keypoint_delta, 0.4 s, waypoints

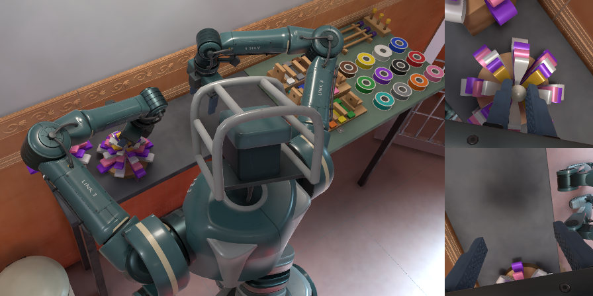R 49 991 928, 0 100 0, 59 0 -81, 81. L -166 1060 817, -41 91 11, 25 -1 97, 18. Base. Camera 1943, 9 79 60, 99 -11 0

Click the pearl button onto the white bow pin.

R499500499502499502502500502 L499503500498500483506500517 B500500500
